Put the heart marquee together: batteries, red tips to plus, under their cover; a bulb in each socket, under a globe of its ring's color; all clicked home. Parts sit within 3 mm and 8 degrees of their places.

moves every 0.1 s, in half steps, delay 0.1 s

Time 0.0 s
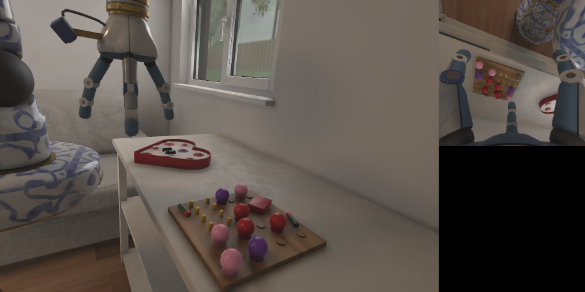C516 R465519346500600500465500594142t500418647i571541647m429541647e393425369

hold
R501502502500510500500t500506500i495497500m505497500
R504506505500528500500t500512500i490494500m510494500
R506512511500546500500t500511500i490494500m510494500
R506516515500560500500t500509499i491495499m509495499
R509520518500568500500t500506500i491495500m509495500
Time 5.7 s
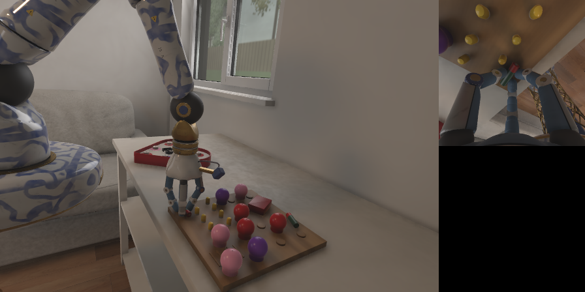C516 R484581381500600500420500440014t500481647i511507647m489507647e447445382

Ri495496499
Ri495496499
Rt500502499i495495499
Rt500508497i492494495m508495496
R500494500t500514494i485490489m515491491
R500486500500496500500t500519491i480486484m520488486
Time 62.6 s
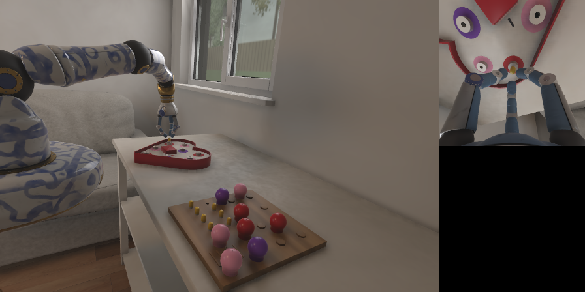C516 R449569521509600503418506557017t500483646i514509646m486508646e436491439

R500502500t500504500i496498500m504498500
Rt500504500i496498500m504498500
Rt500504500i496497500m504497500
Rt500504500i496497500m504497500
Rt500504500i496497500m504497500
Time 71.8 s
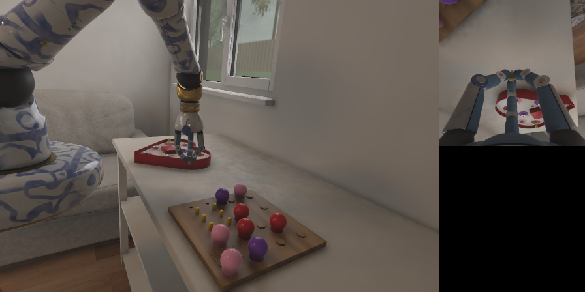C516 R482564432504600507412500548007t500489647i509506647m490506646e459456361

R482500603
R482498603t500510495i486491492m511494494
R481498606t500509495i487492492
R482500603t500511494i486491491m512494493e507534580
R482500603t500512493i484490489m513493492e503538578
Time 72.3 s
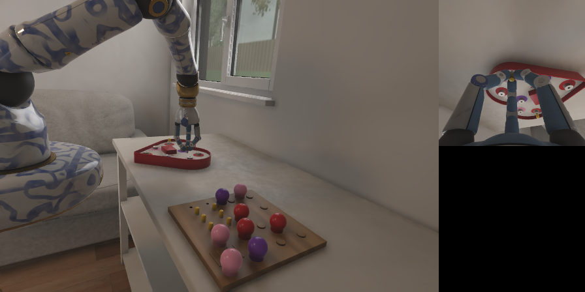C516 R477564461503600507412500548007t500489647i509506647m490506646e462462383

R482498603m514492492
R483498605
R483498605m514493492
R482500603
R482500603
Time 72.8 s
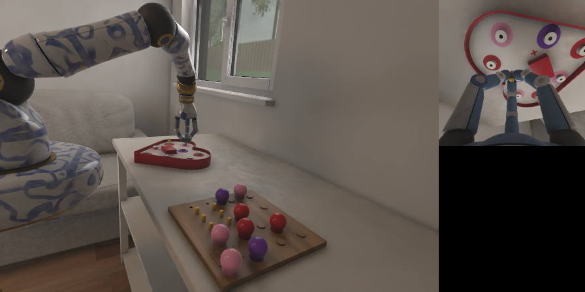C516 R472564489503600507412500548006t500489646i509506647m490506646e460473407

R483500605
R485502601
R486508589
R491514572503502500500
R495520544
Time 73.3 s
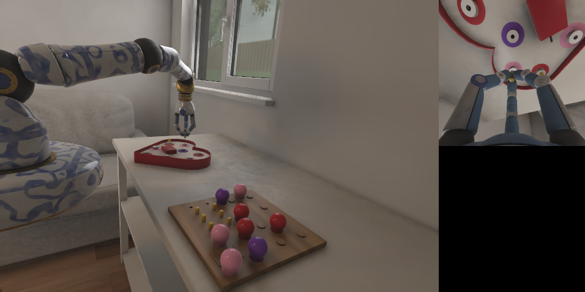C516 R468565515503600507412499548006t500489646i509506647m490506646e447490431

R498522521502500499500
R502516509t499510495i486491491m512494494
R502508503t499508496i488492493m509496495
R500504500t499508496
Rt499509496
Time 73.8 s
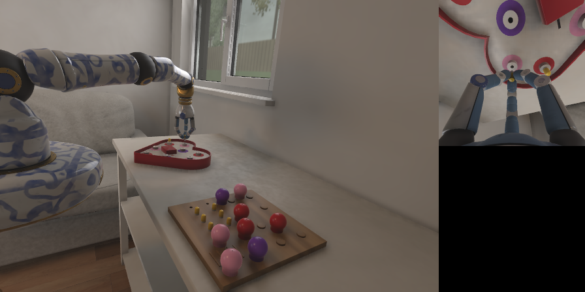C516 R467569520503600507413499549007t500489646i509506647m490506646e440499438

Rt499509496
hold
hold
R503506500496500501500
R502514499491500502500
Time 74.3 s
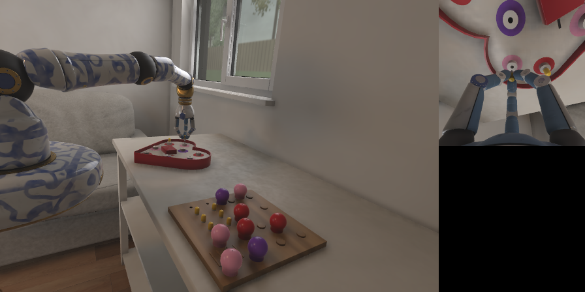C516 R468570520503600506413499548007t500489647i509506647m490506646e438501440

R499516498492500503500t499509495i487492492m510495495
R499510498t499509495m509496495
R500510497t499509495e500506500
R500512500t499509495
R500508500t499509496
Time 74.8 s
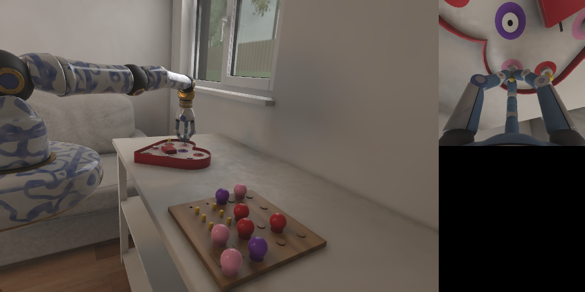C516 R468573519502600503413500548007t500489646i509507647m490506646e432508444

Rt499508496
hold
hold
R500506500t499511494i485490490m512494494
R500512500t499516491i479486484m519490489e511498494
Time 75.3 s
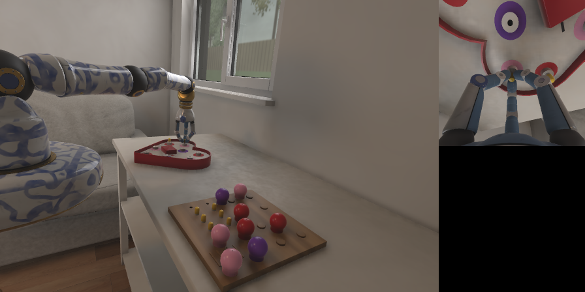C516 R467574519502600503413500548007t500489646i509507647m490506646e432509444

R499514498t499518490i477485482m521489487e512496493
R499520498t499520488i474484479m523488484e509502496
R499524498t499522486i472483477m526486481e509506496
R499526498t500524485i471481475m528483477
hold
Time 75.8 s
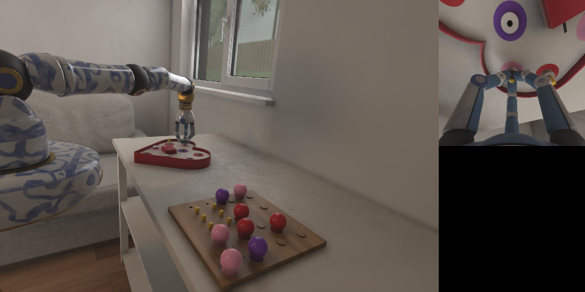C516 R467575519502600504413500549005t500490645i508507646m490506645e434508443

Ri471481475
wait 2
R500510500t500520488i475483480m525486482
R500500500t500518490i478485483m522487485
R500496500t500516491i479486485m519489487
R500496500t500515492i481487487m518489488
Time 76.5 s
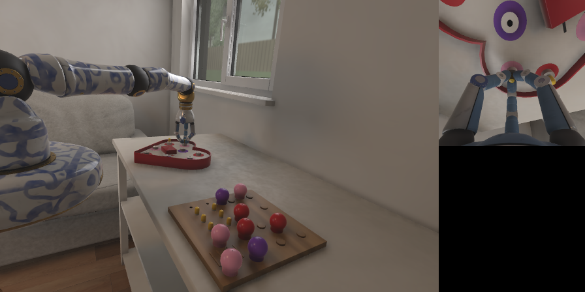C516 R467575519502600503413500548005t500490646i508506646m490506645e433508443

R500496500t500510495i487491492m512493493
Rm511494494
Ri486491491m512493493
Rt500512494i484490490m514492492
Rt500510495i488492492m511494493
R500498500t500503499i496497498m504498498
R500500500t500499500i501500500m499500500
R500498500t500499500i501501500m499501500
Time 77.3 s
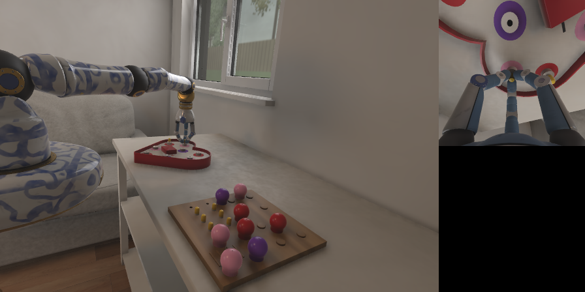C516 R467574519502600503413500548007t500489647i509507647m490506646e432509443

R500494500t500498500i501501500m498501500
R501482494t500498499i502501499
R505470486t500494499i506503499m495503500
R513466463500508500500t500490500i510505500m491505500
R516470441500516500500i509504500m493504500
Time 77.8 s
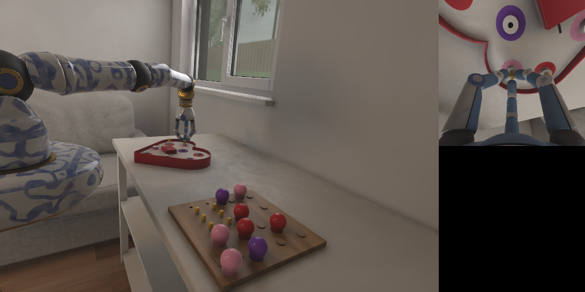C516 R468571518502600503413500549014t500485646i512508647m487508646e437503441

R523480416500522500500m495503500
R526490401498528501500e571430408
R529496394500532503500i501500500
R532498395500532503500
R530500396498530504500
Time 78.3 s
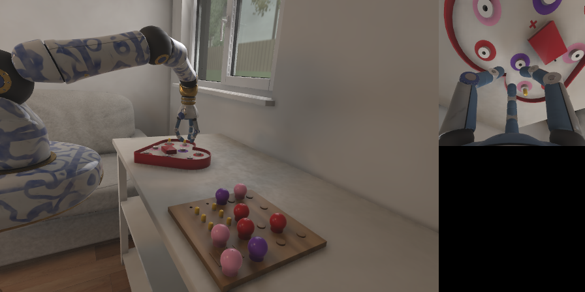C516 R475567493503600503428500569032t500476647i521512647m479512646e459478413

R530500396497530502500
R532500395498532501500
R530500396498532501500e515462422
R531500397498530504500
R531500397498530504500
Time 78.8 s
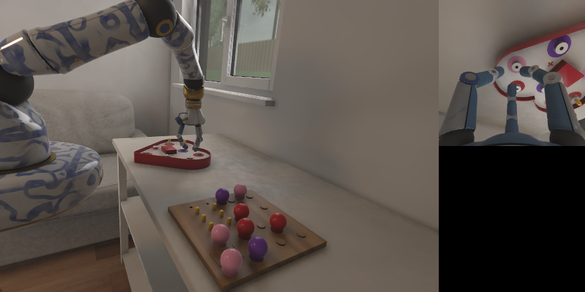C516 R483567465503600502451500587032t500476647i521512647m479512646e463466391

R531498397498530501500
R530500396498530501500
R531500397498530501500
R530500399498530501500e493480436
R530500399498532501500
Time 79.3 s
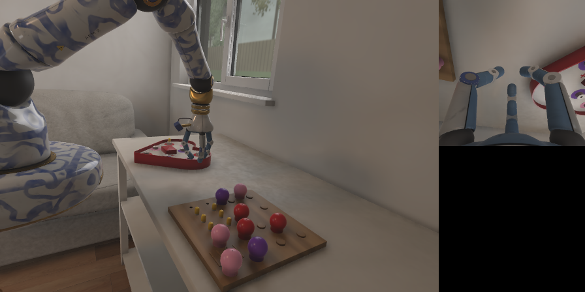C516 R491567437502600501477500597032t500476647i521512647m479512646e461458373

R530500396498532501500
R530500396498530501500
R531500397500530503500
R531500397500530503500
R531500400498530501500e485496446
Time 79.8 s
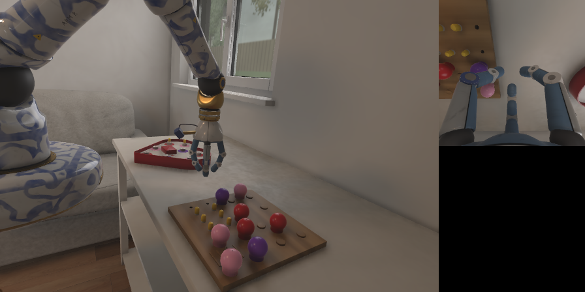C516 R498567411501600500503500600032t500476647i521512647m479512646e458454360

R526502411498528501500
R521506427500526500500
R514508452500518500500
R507510472498510501500
R503510488
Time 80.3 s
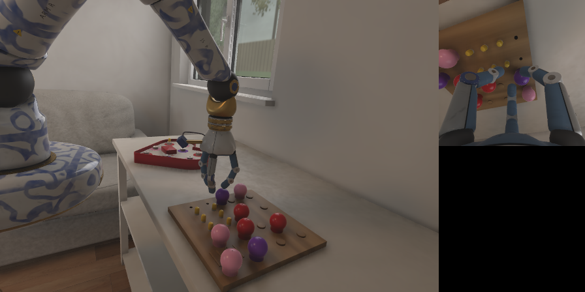C516 R504568390500600501527499596032t500476647i521512647m479512646e455454349

R502508496499502498500
hold
hold
R500500500
hold
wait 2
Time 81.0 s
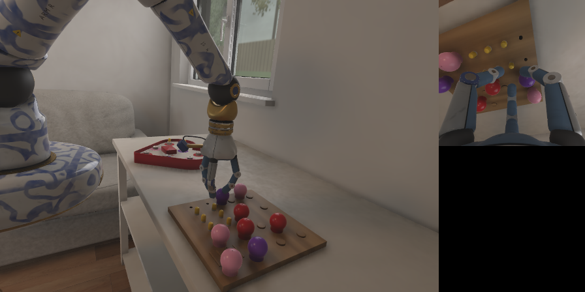C516 R505570388500600500530500596032t500476647i521512647m479512646e455455349

R500522500t500506500i496497500m504498500
R502544499
R502548499t500506500i496498500m504498500
R500540500t500506500i495498500m504498500
R499526498t500505500i495498500m504498500
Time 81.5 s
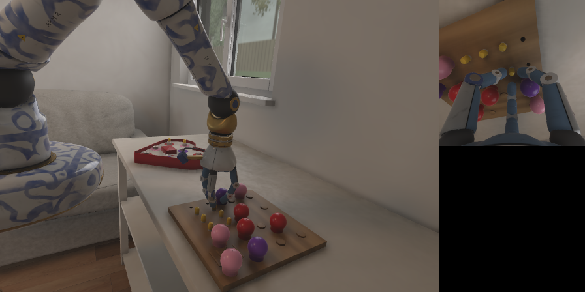C516 R505579388500600500529500596021t500483647i517510647m483510646e460459351

R500512500t500506500i495497500m504497500
R500504500t500506500i495497500m504497500
Rt500506500i495497500m504497500
Rt500501500i497498500m504498500
Ri500500499m504498500
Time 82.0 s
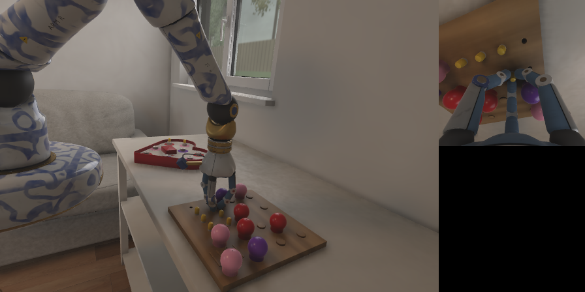C516 R505581388500600500529500596009t500489648i512507648m488507647e460460351

Rt500506498i494496497m504498498
Rt500511495i488493494m509495495
Rt500512495i487492493m510494494
Rm510494494
Rt500510495
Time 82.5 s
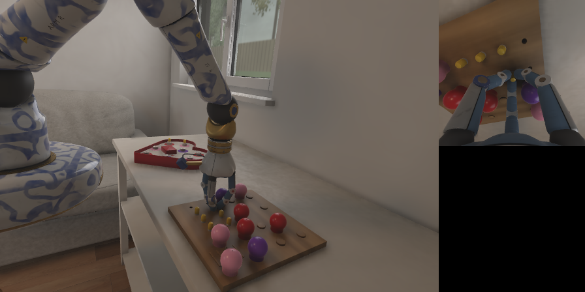C516 R505581388500600500529500596007t500490647i511506647m489506647e460460351

R500498500t500510494i487492492m510494493
R500490500t500510495i488493493m510494494
R500476500
R500454500500504500500
R496436505500506500500e471468491
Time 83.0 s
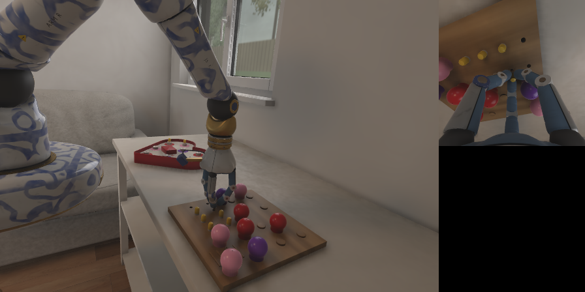C516 R505575388500600500531500595007t500491647i511507647m489506646e458457350

R481434531500508500500
R462444560501510502500t500511494i487491492m511494493
R449468582500512503500t500512493i486490491m513493492
R443488592500512500500t500513493i484490490m514492491
R444498596500512500500
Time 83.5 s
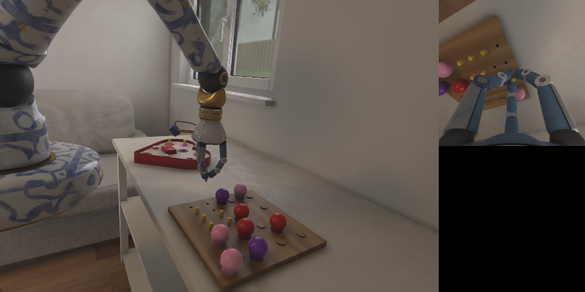C516 R496564402500600500539500592006t500491647i511507647m490506646e452449356

R441500596501512502500
R441500596501512502500e500498554
R441500596501512502500
R443500594501512502500
R441500596501510502500
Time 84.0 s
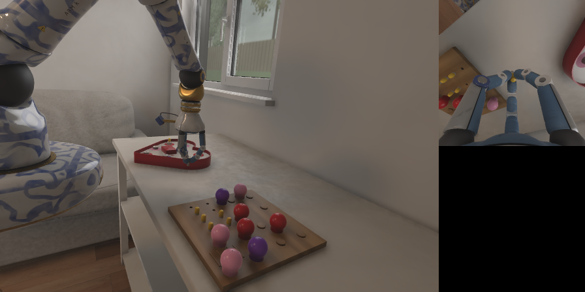C516 R479564431500600500550500586006t500491647i511507647m490506646e451447376

R441498596500510500500t500509496i489492493m509494495
R443498594500512500500
R441500596501512502500e495516564
R441500596503512500500t500511494i487491492m511494493e494518562
R443498594502512499500t500510495i489492493m510495495
